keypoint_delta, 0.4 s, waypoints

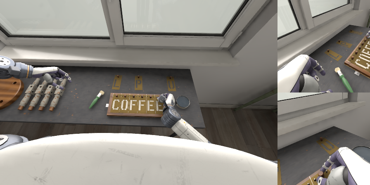R 141 635 333, -44 71 55, 78 0 62, 3, tips 15 34 124, 16 58 125, 7 45 63, -10 42 56, -22 42 51. L -401 488 335, 40 88 -25, -53 0 -85, 23, tips 15 -21 125, 15 -74 126, 6 -43 75, -10 -41 66, -21 -40 59. Base. Head 4 60. Camera 1439, 0 87 50, 100 0 0

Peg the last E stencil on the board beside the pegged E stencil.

R500500501504500503497500497t501514496i502488496m500500500r500500500l500500500 L500500500461500438539500563t499533498i508468498m497443550r500500499l500500500 B500500500
